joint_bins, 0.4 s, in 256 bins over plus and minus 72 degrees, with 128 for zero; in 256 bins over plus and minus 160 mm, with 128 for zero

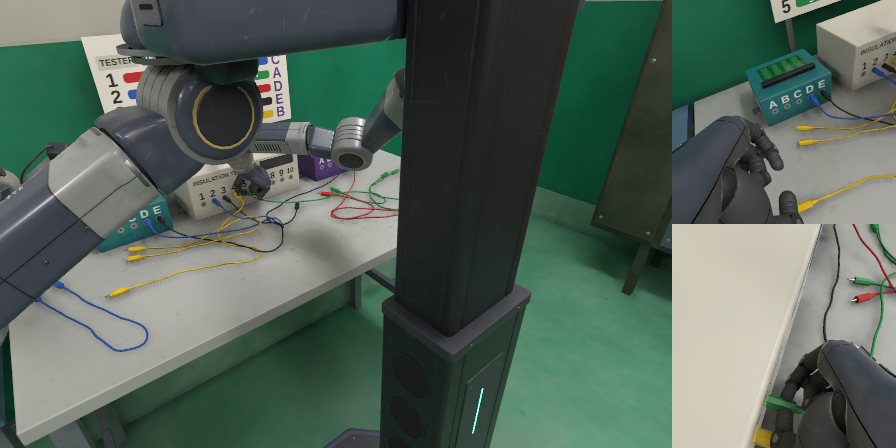R joints -8 53 -45 44 5 -88 144, 643 -67 36, 43 23 -87, -7 -95 -29, 0, tips 15 35 106, 19 56 108, 6 45 62, -10 43 56, -22 42 51. L joints 94 67 -91 98 91 -56 0, 446 339 153, -3 -41 -91, -100 9 0, 12, tips 17 -28 106, 17 -66 108, 6 -43 74, -10 -40 66, -21 -39 60. Torso joints 662. Base. Camera -343 361 532, 69 -52 -50, -62 -79 -3

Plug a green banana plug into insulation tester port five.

128 128 128 128 128 128 128 3 125 110 139 124 146 141 128 128 128 128 128 128 128 128 128 128 128 128 128 128 128 128 30 128 128 128 128 128 128 128 128 128 128 128 128 128 128 128 128 128 128 128
